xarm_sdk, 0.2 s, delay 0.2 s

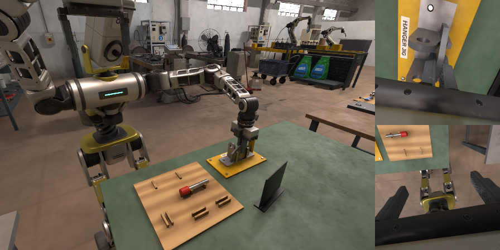R 391 -98 491, 0 0 -100, 0 -100 0, 110. L 498 388 74, 0 0 -100, 99 -13 0, 8. Base. Camera 891 -241 534, -70 57 -44, 63 78 2
right.set_servo_cartesian([391.1, -98.4, 490.6, -180.0, -0.1, -0.1])
right.set_gripper_position(850)
left.set_servo_cartesian([498.4, 387.9, 74.4, 179.8, -0.1, 82.5])
left.set_gripper_position(61)
base.move(0.0, 0.0, 0.0)

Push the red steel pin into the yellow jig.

right.set_servo_cartesian([391.3, -98.3, 490.7, -180.0, -0.1, -0.1])
left.set_servo_cartesian([498.5, 388.0, 73.4, 180.1, 0.0, 82.5])
left.set_gripper_position(200)
